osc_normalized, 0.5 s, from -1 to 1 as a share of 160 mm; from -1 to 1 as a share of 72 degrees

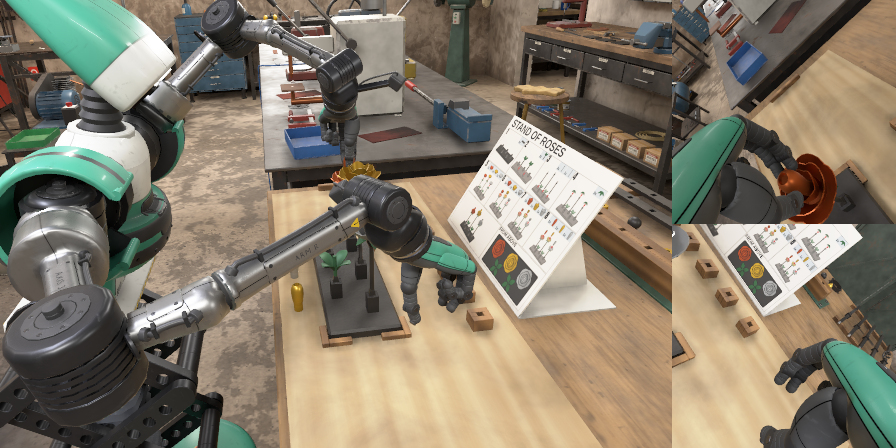R 549 -302 165, 1 0 -100, 90 44 1, 43, tips 15 18 125, 24 76 126, 6 76 125, -10 41 66, -21 39 60. L 495 123 244, 0 0 -100, -9 -100 0, 19, tips 15 -28 125, 24 -62 125, 6 -62 125, -10 -40 66, -22 -39 59. Base. Camera 360 -895 598, 9 89 -44, 99 -12 -4

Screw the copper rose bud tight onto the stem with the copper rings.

[0.000, 0.000, 0.000, 0.000, 0.000, 0.000, 0.10, 0.000, 0.000, 0.000, 0.000, 0.000, 0.000, 0.000, 0.000, 0.000, 0.000, 0.000, 0.000, 0.000, 0.000, 0.000, 0.004, -0.002, 0.001, 0.001, 0.003, -0.687, 0.99, 0.011, -0.140, -0.054, -0.012, 0.068, -0.026, -0.006, 0.070, -0.031, 0.001, -0.002, -0.032, 0.009, 0.000, -0.028, 0.000, 0.000, 0.000]
